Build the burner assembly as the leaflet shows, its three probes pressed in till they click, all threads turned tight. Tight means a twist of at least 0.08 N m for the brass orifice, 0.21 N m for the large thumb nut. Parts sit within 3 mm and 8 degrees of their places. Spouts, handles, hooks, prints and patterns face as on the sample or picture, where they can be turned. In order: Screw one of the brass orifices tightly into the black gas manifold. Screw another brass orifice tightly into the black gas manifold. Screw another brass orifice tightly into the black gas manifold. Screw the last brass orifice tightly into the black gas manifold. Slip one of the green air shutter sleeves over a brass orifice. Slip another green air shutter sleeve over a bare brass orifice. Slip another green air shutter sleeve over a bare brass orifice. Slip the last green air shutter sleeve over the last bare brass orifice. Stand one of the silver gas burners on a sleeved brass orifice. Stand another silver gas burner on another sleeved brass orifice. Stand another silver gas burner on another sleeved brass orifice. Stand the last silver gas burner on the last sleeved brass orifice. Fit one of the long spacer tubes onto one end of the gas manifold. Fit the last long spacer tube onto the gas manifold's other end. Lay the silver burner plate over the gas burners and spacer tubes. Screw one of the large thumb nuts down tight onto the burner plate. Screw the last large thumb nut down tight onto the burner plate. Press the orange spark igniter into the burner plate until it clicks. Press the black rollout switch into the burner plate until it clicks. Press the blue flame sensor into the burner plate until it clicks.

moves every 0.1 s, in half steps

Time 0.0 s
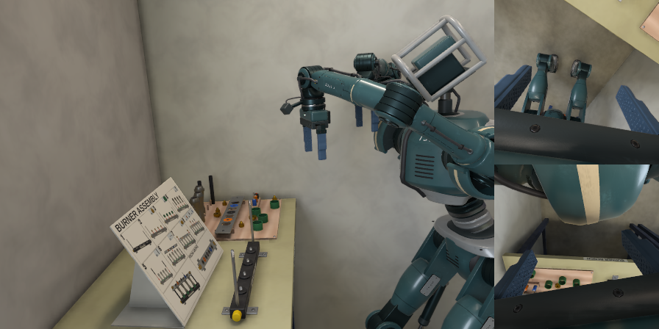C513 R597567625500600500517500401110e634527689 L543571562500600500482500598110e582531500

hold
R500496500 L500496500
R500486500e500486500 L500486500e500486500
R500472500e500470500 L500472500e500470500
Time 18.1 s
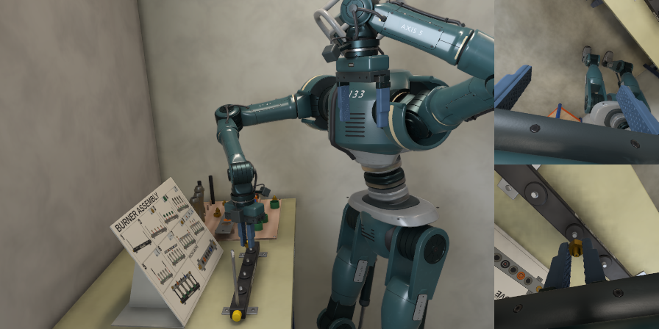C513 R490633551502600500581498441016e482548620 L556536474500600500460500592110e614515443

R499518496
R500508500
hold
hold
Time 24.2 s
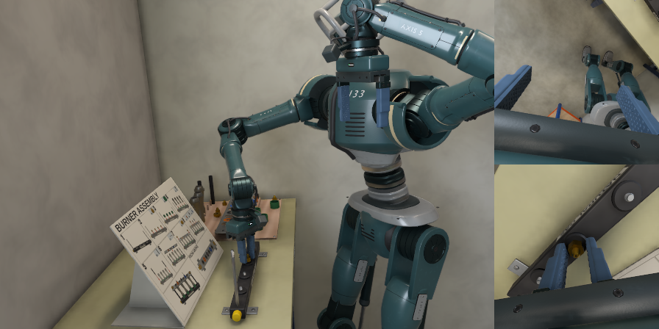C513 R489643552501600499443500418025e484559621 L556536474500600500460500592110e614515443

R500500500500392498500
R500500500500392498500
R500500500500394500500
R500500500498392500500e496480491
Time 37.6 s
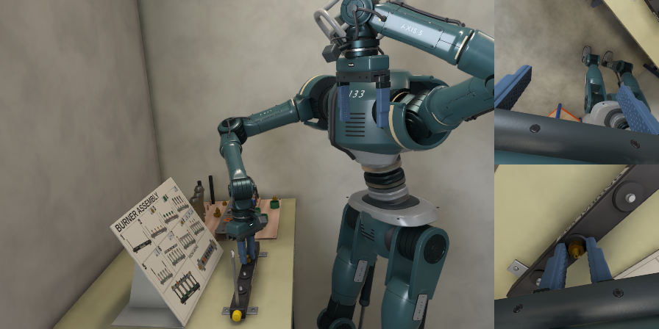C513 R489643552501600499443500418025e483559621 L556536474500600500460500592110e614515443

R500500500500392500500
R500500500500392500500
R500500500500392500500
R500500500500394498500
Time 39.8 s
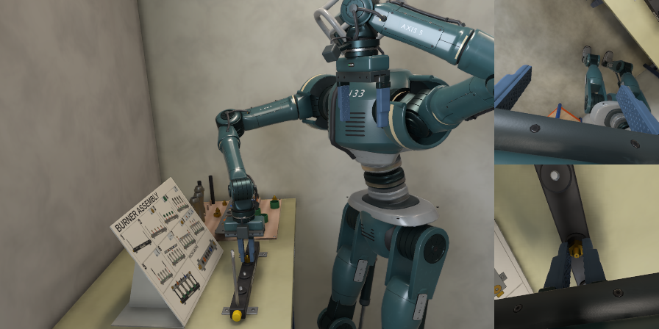C513 R489643552501600500597499477016e482552617 L556536474500600500460500592110e614515443

R500500500500602500500
R500500500500602500500
R500500500500602500500
R500500500500602500500
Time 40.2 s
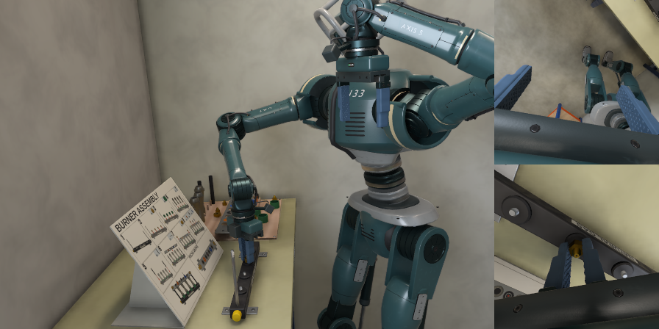C513 R489643552502600499555499417016e483555619 L556536474500600500460500592110e614515443

R500500500500602500500e501508504
R500500500500602500500
R500500500500602500500
R500500500500604500500
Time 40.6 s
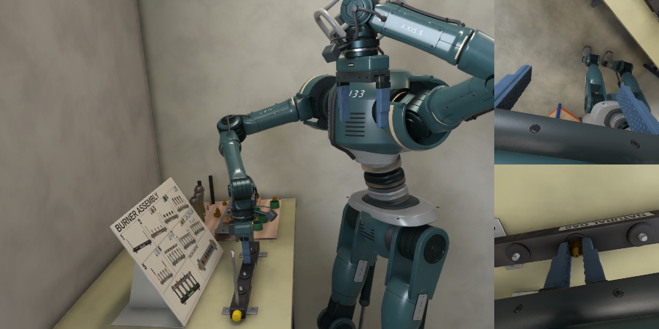C513 R489643552501600499484499401016e483557620 L556536474500600500460500592110e614515443

R500500500500604500500
R500500500502602500500
R500500500502602500500
R500500498500602500500e502508500
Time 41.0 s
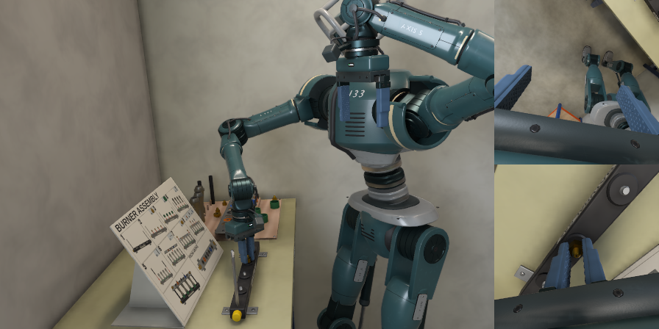C513 R489643552501600499420500440016e484560621 L556536474500600500460500592110e614515443

R500500498500602500500
R500500498500602500500
R500500498500602500500
R500500498500604500500
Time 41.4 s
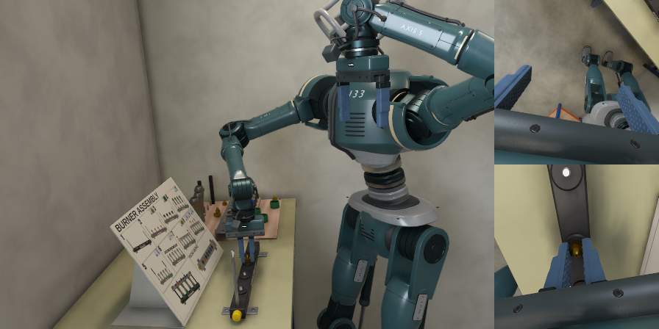C513 R489643552501600499401501511016e485563623 L556536474500600500460500592110e614515443

R500502498500602500500
R500502500500598500500
R500502500500572500500
R500500500500542500500
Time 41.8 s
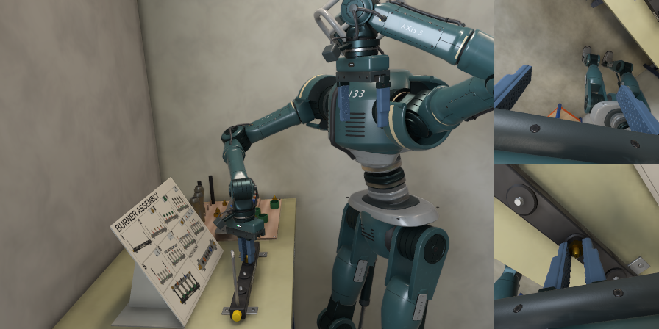C513 R489643552501600499427501569017e486566624 L556536474500600500460500592110e614515443

hold
R500500500500508498500
hold
hold
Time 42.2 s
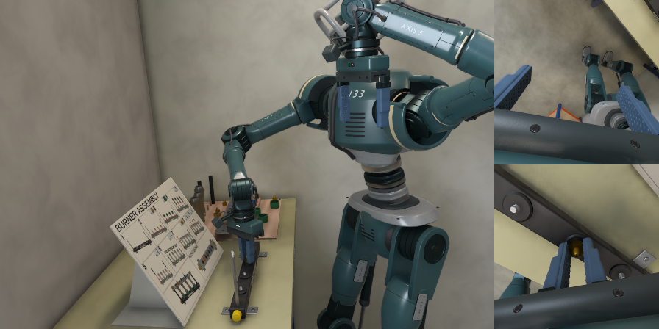C513 R489643552501600499433501574017e486567624 L556536474500600500460500592110e614515443

R500500500500502500510
R500500500500502500509
hold
hold
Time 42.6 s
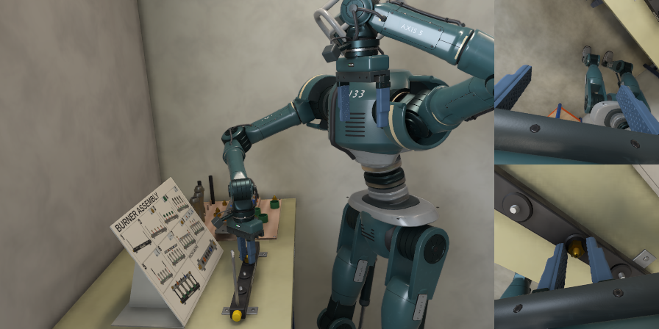C513 R489643552501600499433501575026e486567624 L556536474500600500460500592110e614515443

hold
hold
R500484500
R499466504500500500509
R495456521
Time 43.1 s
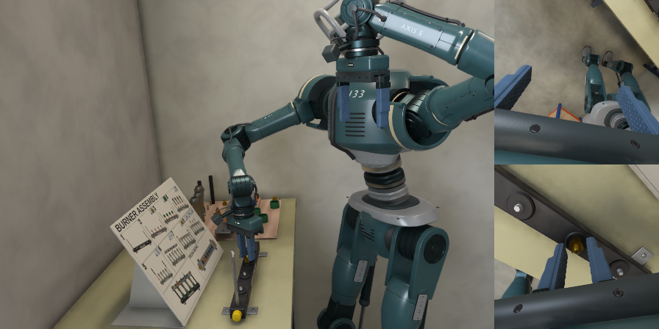C513 R489641552501600499434502575026e485565625 L556536474500600500460500592110e614515443

R488456545
R482460574e498464573
R477464595
R475468605500500500500
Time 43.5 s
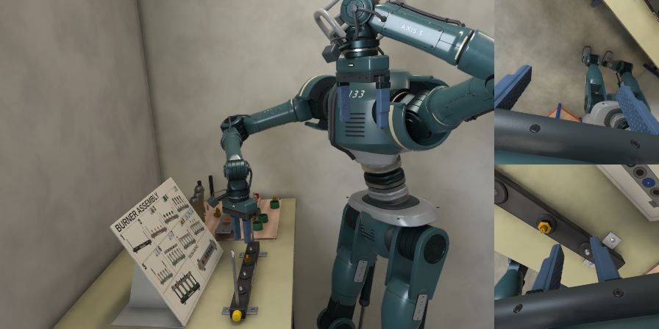C513 R486631567501600499434502575035e485558640 L556536474500600500460500592110e614515443

R475474607
R475482607
R474488609502498500500
R476496609
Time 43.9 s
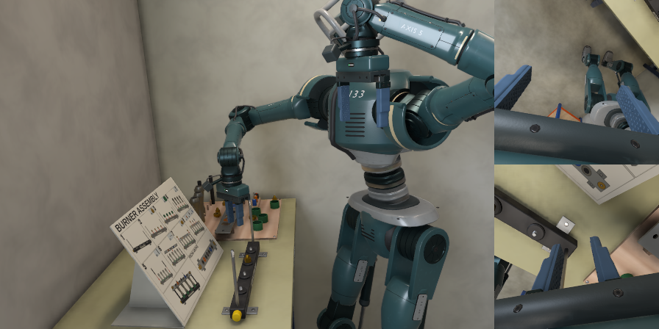C513 R481627590501600499433501574035e493553661 L556536474500600500460500592110e614515443

R476504609
R476510609
R474512609
R474514609
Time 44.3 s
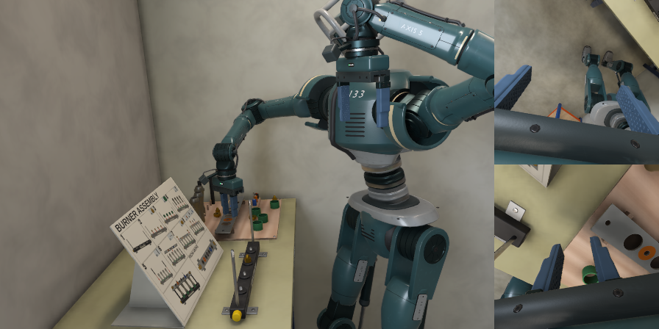C513 R475628613500600499433501574035e505549677 L556536474500600500460500592110e614515443

R474514609
R476516609
R474514609500498500500
R476514609
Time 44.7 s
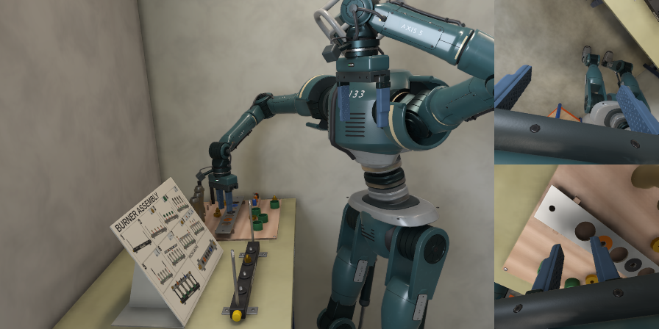C513 R470631637500600499433501574035e516546686 L556536474500600500460500592110e614515443

R475514607
R475514607
R475514607
R476514609
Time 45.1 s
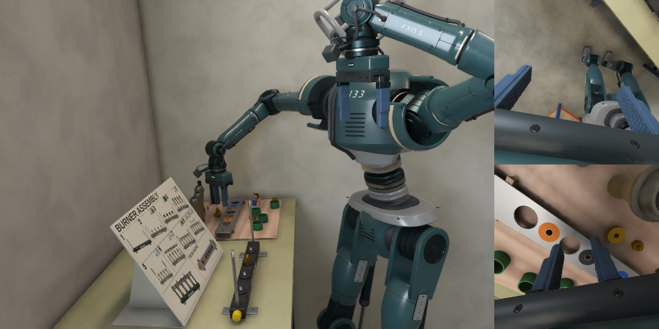C513 R465634660500600499432501574035e523543690 L556536474500600500460500592110e614515443

R477514607
R476514601500498500500
R479514588
R488520557
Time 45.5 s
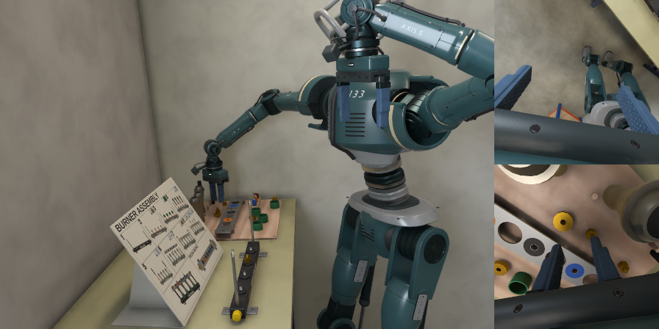C513 R460637682500600499432501573035e523544690 L556536474500600500460500592110e614515443

R494524525
R497516505
hold
hold
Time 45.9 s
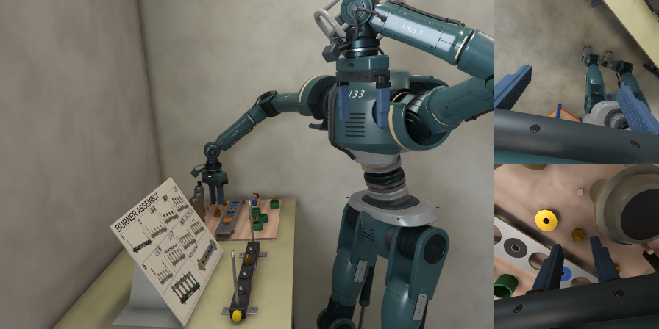C513 R459641685500600499432500573035e521545689 L556536474500600500460500592110e614515443

hold
hold
R498508502
R495518503
R496532501
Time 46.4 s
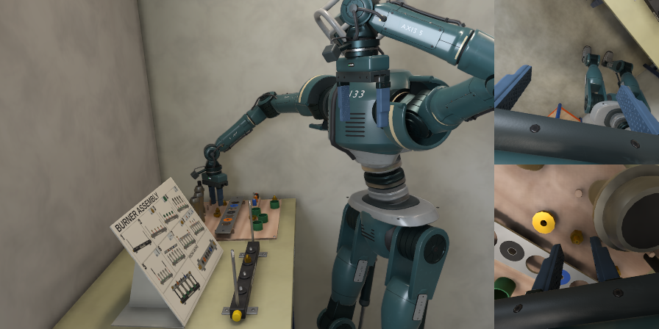C513 R458643685499600499432500573035e520546689 L556536474500600500460500592110e614515443

R498540500
R500536500500500502500
R500524500
R500514500
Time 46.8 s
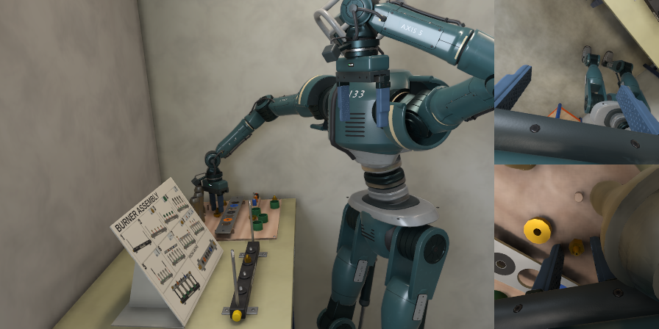C513 R458650685499600499432500573035e518549687 L556536474500600500460500592110e614515443

hold
R500502500
R500502500500500500465
hold
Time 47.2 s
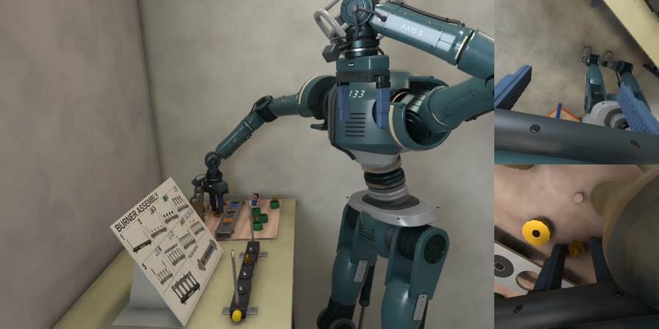C513 R458650685499600499432500573029e517549687 L556536474500600500460500592110e614515443

hold
hold
hold
hold
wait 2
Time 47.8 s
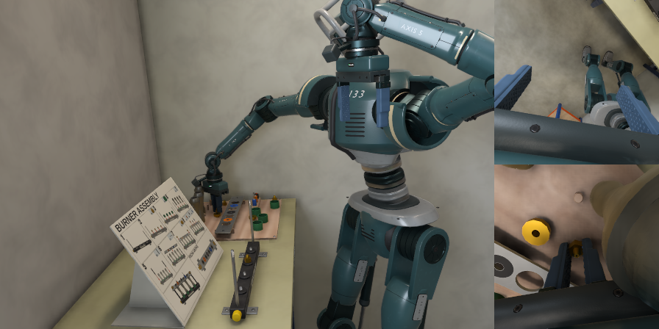C513 R458651685499600499432500573016e517549687 L556536474500600500460500592110e614515443

R500482500
R500460500
R501430496500498500500
R503414486500492500500
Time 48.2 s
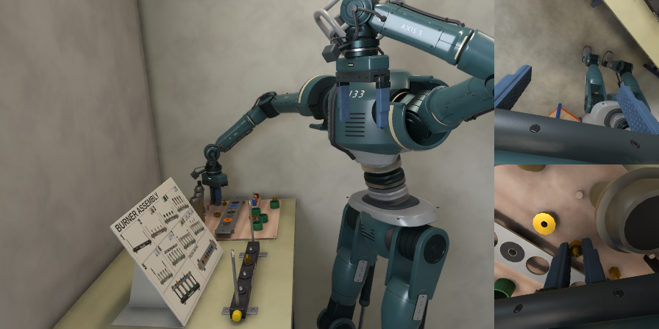C513 R458640685498600499431499572016e521546689 L556536474500600500460500592110e614515443

R507426460500476500500
R512452433500458498500
R516476407500442498500
R519492394500434500500
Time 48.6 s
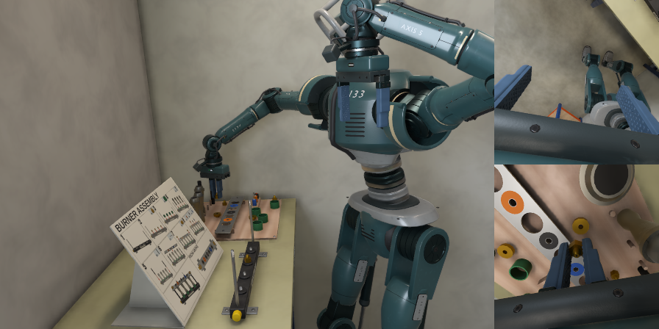C513 R461631669499600500411499545016e525542691 L556536474500600500460500592110e614515443

R520500390500432500500
R520502388500432500500
R520502388500430498500
R520502390500430498500
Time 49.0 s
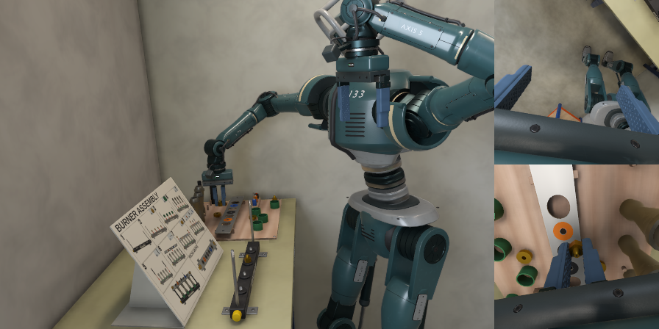C513 R465631645500600500400500495016e520545689 L556536474500600500460500592110e614515443

R520502388498430500500
R520502388498432500500e452516465
R522502388500432500500
R520502388500432500500
